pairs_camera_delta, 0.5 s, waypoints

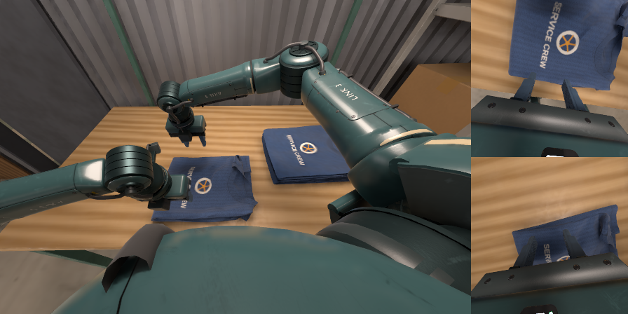R -146 -51 581, 5 46 89, 100 -3 -4, 52. L -157 112 438, 4 45 89, 100 -3 -3, 52. Base. Head -26 49. Camera 1321, 0 -66 -75

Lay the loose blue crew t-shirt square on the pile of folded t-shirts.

R: position x=-88 y=+39 z=+41 rotation rx=+3.7 ry=+2.2 rz=-0.9 | L: position x=-89 y=+39 z=+41 rotation rx=+3.7 ry=+2.3 rz=-0.9 | base forward=+0 left=+0 turn_left=+0.0
